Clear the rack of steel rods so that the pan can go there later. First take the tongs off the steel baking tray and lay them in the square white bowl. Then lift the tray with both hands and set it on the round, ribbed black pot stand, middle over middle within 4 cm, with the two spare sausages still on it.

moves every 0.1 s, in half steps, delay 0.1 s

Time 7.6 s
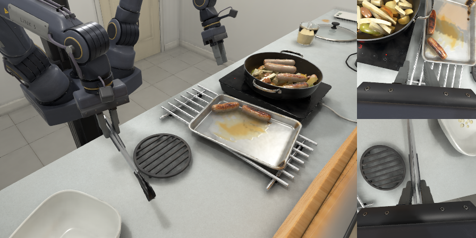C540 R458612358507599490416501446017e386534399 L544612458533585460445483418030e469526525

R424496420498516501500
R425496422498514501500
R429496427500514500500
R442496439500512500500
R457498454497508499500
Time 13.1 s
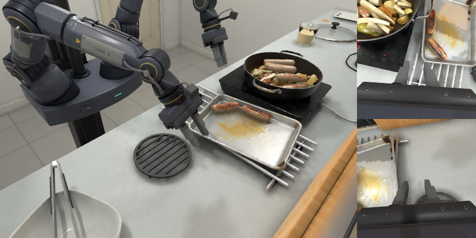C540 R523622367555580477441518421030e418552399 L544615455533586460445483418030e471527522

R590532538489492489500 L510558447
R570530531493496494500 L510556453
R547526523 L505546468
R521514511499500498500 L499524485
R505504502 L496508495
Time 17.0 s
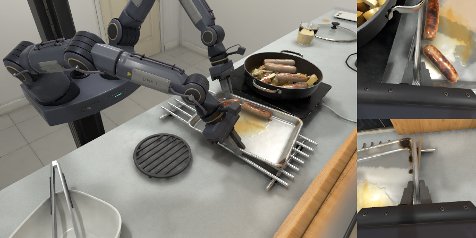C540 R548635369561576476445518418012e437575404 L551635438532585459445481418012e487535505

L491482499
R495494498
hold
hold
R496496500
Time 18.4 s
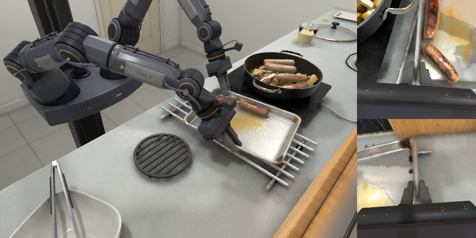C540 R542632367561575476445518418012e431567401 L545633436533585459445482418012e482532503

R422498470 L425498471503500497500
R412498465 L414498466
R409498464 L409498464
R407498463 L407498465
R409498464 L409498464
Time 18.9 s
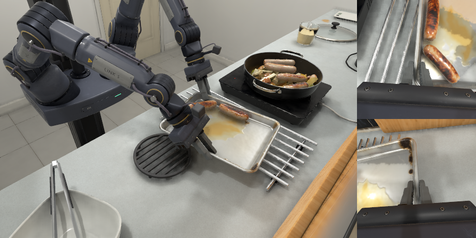C540 R521632359561575476446518418012e415554394 L524633428534585460446483418013e468527495

R407498463 L407498465
R407500463 L407500465
R409498464 L409498464
R411498463e426488468 L409498464
R411500463e424492469 L410500466
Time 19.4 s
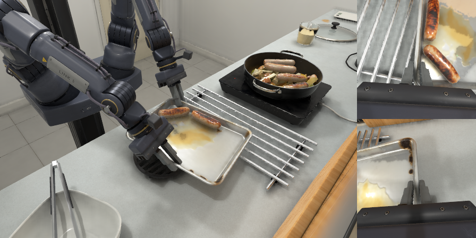C540 R497632349561576476445518418012e396548386 L500633418534585460445483418013e448525486

R414506466e433494476 L412506467
R425514471e447498484 L423514472
R445528478e466506485 L443528481
R463538486e488512485 L463538488
R483538494e505512492 L483538496
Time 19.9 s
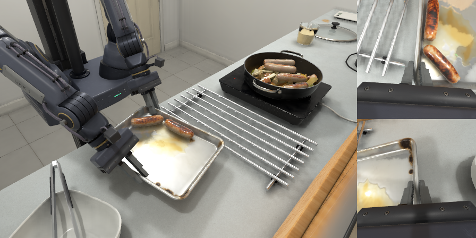C540 R478637342561576476446518418012e382549381 L481638411534585460446483418013e433529477

R496528500e513510495 L496530500
R499512503e513504499 L500514504
Re507500502
Re507500502
Re507500502
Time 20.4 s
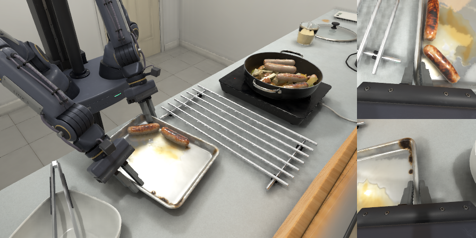C540 R477643341561575475445518418012e383550380 L479643410534585460445483418013e433531473

Re508498503
hold
R499500503500500500518 L501502502501500502518
hold
hold
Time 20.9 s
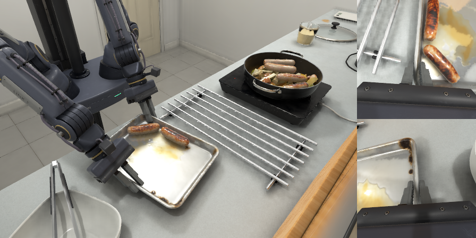C540 R477643341562575476445519418012e383551379 L480643410533585459446482418012e434530473

hold
hold
hold
hold
hold
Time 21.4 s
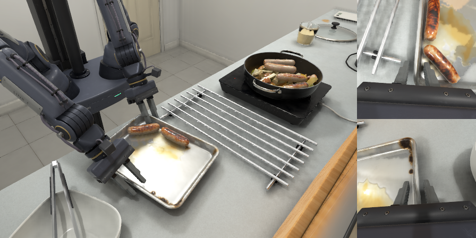C540 R477643341561575476445518418030e383550379 L480643410533585460446483418031e434531473

R497490503 L498490505
R493476505 L497476508
R486458508 L492458512
R480442510 L489442515
R476432511 L487430518
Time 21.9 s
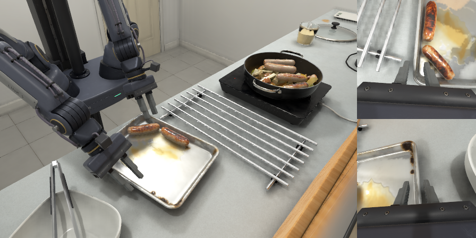C540 R474635342561575475445518418030e379546382 L478635412533585460445483418031e432527481

R477428513 L486426520
R476432511 L487430518
R480442510 L491442514
R488462507 L495462508
R495480504 L498482505
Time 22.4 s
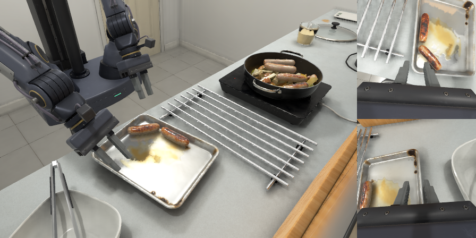C540 R469620344561575475445518418030e369540388 L475620416533585460445483418031e431522497

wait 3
L499498503
hold
R502500506 L501498504
hold
hold
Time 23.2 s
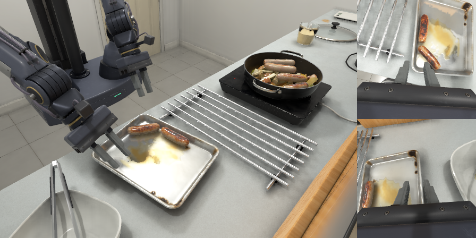C540 R469619345561575476445518418030e369540388 L475619416533585460445483418031e431522497

hold
hold
hold
hold
hold
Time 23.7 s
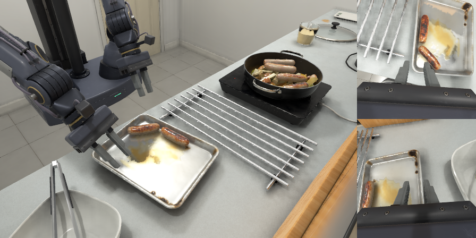C540 R469619345561575476445518418030e369540388 L475619416533585460445483418031e431522497

R501498502
hold
hold
hold
hold
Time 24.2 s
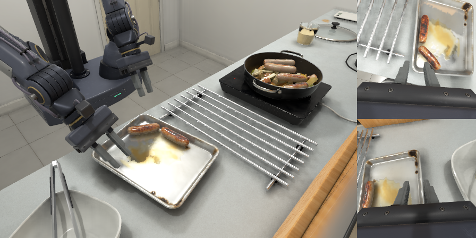C540 R469619345561575476445518418030e369540388 L475619416533585460445483418031e431522497

done
